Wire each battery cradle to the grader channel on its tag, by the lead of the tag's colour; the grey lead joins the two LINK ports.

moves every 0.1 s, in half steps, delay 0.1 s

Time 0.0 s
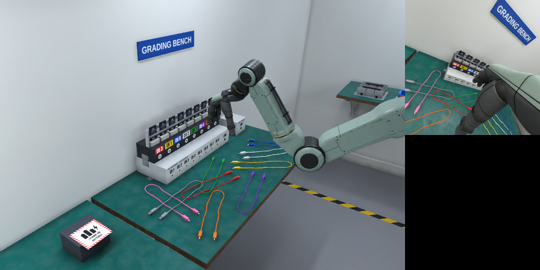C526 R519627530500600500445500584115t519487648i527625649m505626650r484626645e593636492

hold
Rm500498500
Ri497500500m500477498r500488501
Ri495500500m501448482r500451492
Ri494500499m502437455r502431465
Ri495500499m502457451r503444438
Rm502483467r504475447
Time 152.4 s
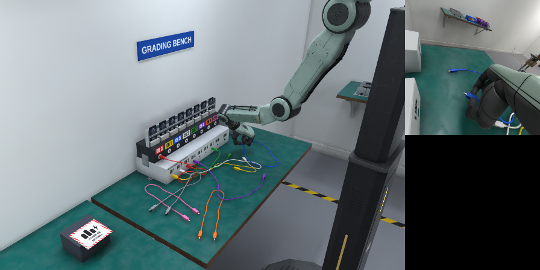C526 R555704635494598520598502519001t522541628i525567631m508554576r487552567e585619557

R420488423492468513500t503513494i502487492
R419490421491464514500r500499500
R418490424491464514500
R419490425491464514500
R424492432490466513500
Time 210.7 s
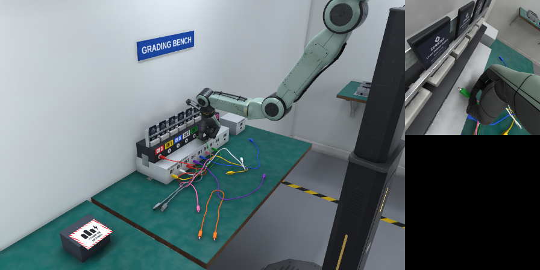C526 R504689617471594481559534573000t522547630i525564632m508555573r486552565e576616553

R492496509498500501500
R488496511m500499502
R490498510
R493500508
R495496506
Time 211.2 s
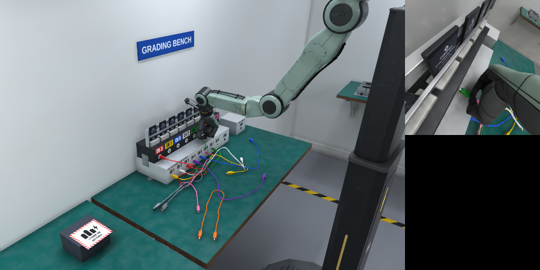C526 R502689619470593480559535573000t522547630i525564632m508554575r486552566e574615555

R495492506t503517490i504483489r500499501
Rt503520487i504480486
Rt504523485i505478483
Rt505525483i506475481
Rt505528480i506473478
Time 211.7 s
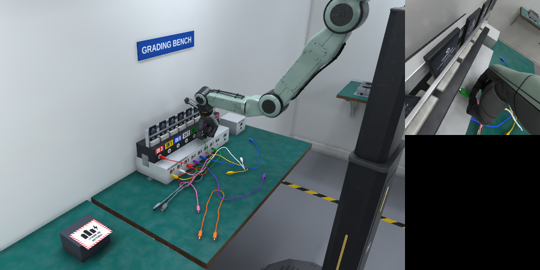C526 R502689619471593480559535573000t522547630i525564632m508554576r486552567e573614556

Rt506530477i507471475
hold
R502498499
R514500489
R519502486
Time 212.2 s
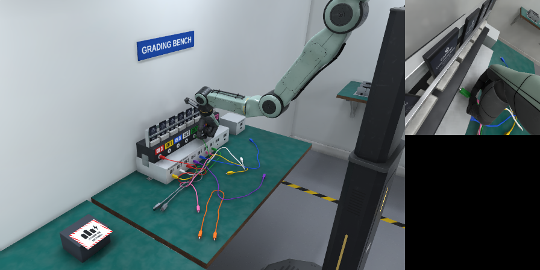C526 R502689619470593480559535573000t522547630i525564632m508554576r486552567e574615556

Rt505527481i506474479m500501499r500501499
Rt504523484i505477482m500501498r500501498
R500500500t503520488i504480486m500501497
Rt503516490i504484489m500500499
R496502501i503484489
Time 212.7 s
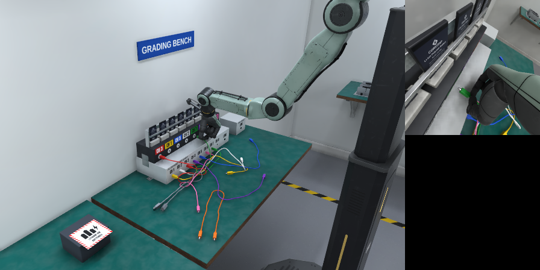C526 R505689617470593480559535573000t522547630i525564632m508555573r486552565e576616554

R488504504502502499500m500499502r500500501
R486504508502504499500
R488502507
R492498506
R495492506
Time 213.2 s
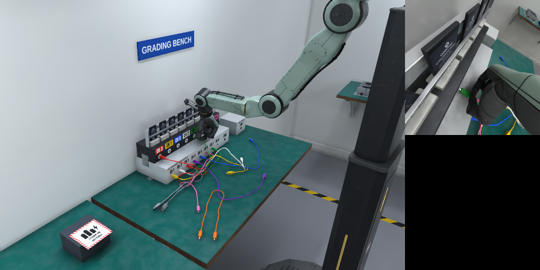C526 R502690619470594481561534572000t522547630i525564632m508554575r486552566e573614555

R496492505t503517489i504483488r500499501
R496494505t503520487i504480485m500500501
Rt504523485i505478483
Rt505525483i506475481
Rt506528480i507473478
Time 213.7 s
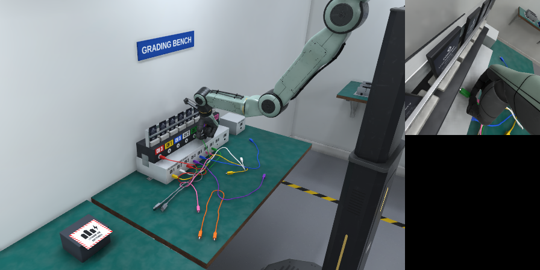C526 R502689619471594481561534572000t522547630i525564632m508554576r486551567e573614556

R497498502t506530477i507471475
R497502502
R497504502499498498500
R498502504498496497500
R498498507496496495500
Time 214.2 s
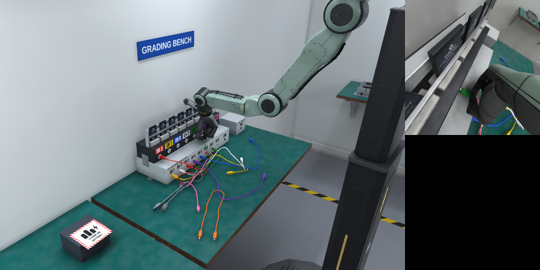C526 R502689619472594480560534572000t522547630i525564632m508554576r486551567e572614556

R496496508496494495500
R495496506496494495500
R493496508495494496500
R493496508
hold
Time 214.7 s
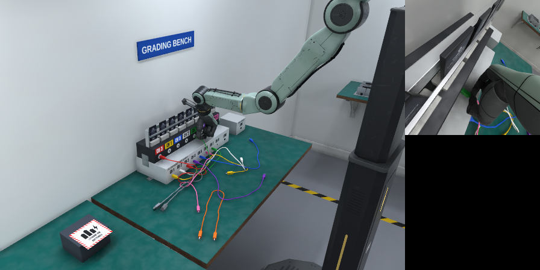C526 R502689620476594475558534574000t521547630i525564632m508554576r486551567e570612559

hold
R490498507
R489498508
R487498510
R484498509
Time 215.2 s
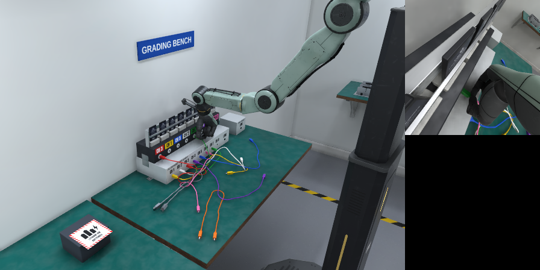C526 R502689620477594475558534574000t521547630i525564632m508554576r486551567e569611559

R483496510
R481494512
hold
hold
hold
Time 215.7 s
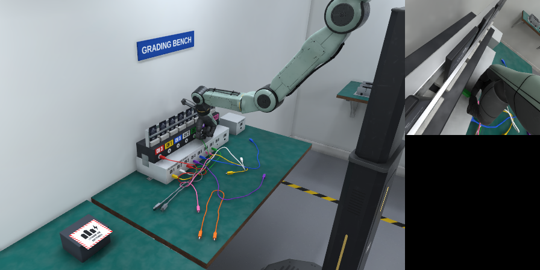C526 R501690620477594475558534574000t521548630i525564632m508554576r486551567e568610560

R484492512
R486488511
R484488512
R481490514
R479490516
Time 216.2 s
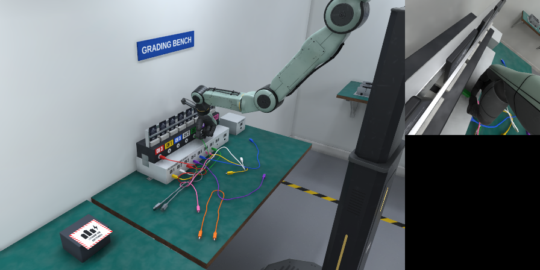C526 R501689620477594475558534574000t521548630i525564632m508554576r486551567e568610560

R476490518
R479494516
R476492515
R475490514503498500500
hold
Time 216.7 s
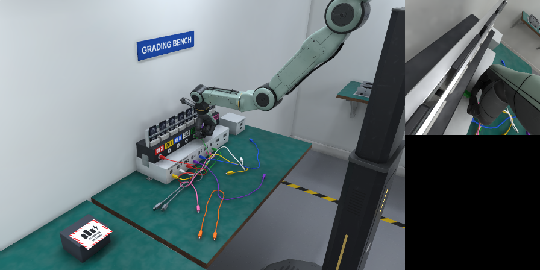C526 R500688621477594475558534574000t521548630i525564632m508554576r486551567e567609561

R474494512
hold
hold
R477494512
hold
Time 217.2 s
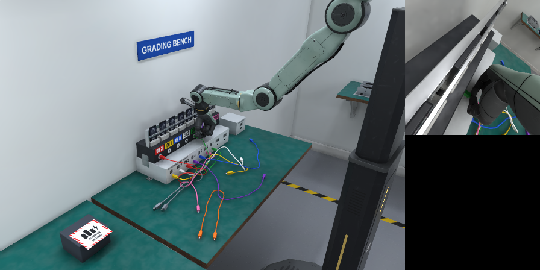C526 R500688621478594475559533574000t520548630i525564632m508554576r486551567e566609561

hold
R474494515
R472494516
hold
R472494513
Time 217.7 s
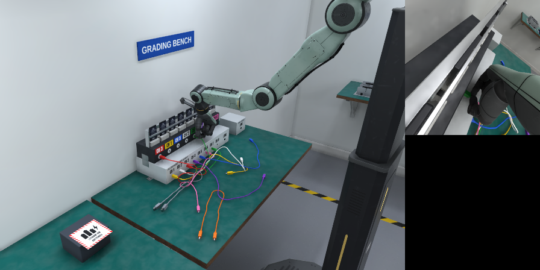C526 R500688621478594475559533574000t520548630i525564632m508554576r486551567e566609561

hold
hold
hold
R486498508
R498500501t507529478
R499502498t505521485i505479483m500500502r500499503
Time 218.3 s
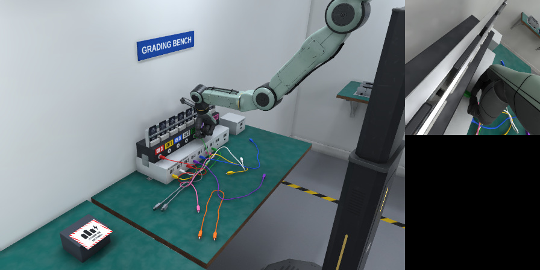C526 R500688621477594475558533574000t520548630i525564632m508554576r486551567e567609560

R499500498t503504495i501496493m500500507r500499506
Rt502491500i499509498m500499512r500497511
Rt502489500i499511499m500499510
Rt501490501i499511501r500499506
Rt500496500i499505501m500500502r500500502
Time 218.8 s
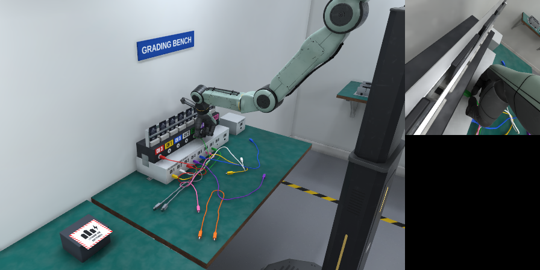C526 R500688621477594476558533575002t522541629i524571630m508553587r487548578e568610560

Ri500500501
R503500500t500501500i500499500
R510492497i500499500
R518484494501500502500
R521478494505504506500
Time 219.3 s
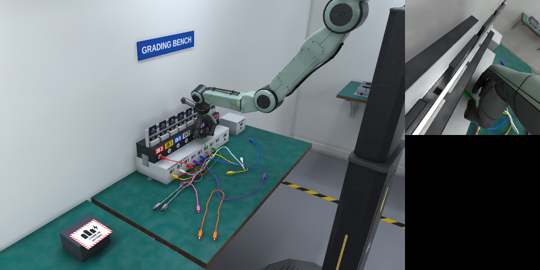C526 R501688621477594475558533575007t522538629i524575631m508553589r487548580e569611559

R522478493510506513500
R522480493513508518500
R521482492513508518500
R517484492511506514500
R514488495508504511500
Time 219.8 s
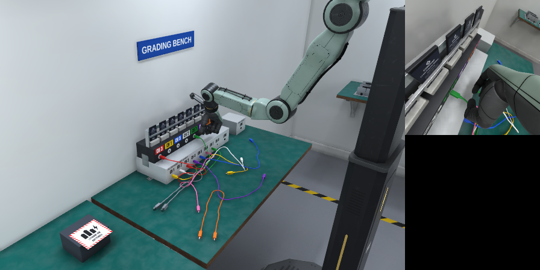C526 R507682619465592486558533574007t523538629i524575631m508553589r487548580e582619551

R509492498
R503498500501502502500
hold
hold
R515504494502504499500t500497500i500502500
